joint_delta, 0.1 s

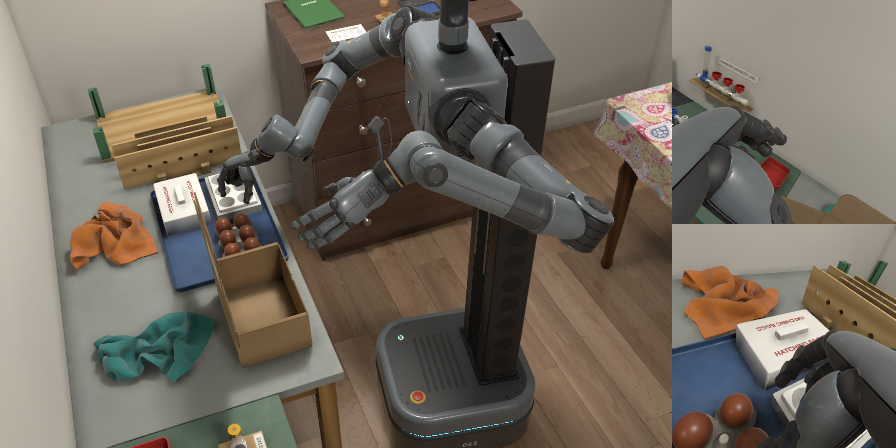R joints 34 47 -60 111 11 -79 120, 584 -121 119, 23 31 -92, 74 -67 -4, 34, tips 17 12 124, 27 81 125, 6 44 75, -13 40 66. L joints -48 63 76 132 -99 60 -95, 418 396 486, 68 -45 -57, -56 -83 -1, 96, tips 17 13 122, 29 -106 123, 6 -107 125, -18 -107 121. Torso joints 765. Base. Camera 496 1480 1456, -8 -73 -68, -98 16 -6

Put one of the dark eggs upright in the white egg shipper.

R512466483484493460505501t500499500i500500500m500500500r500500500 L500500500501500500501500 B500500500
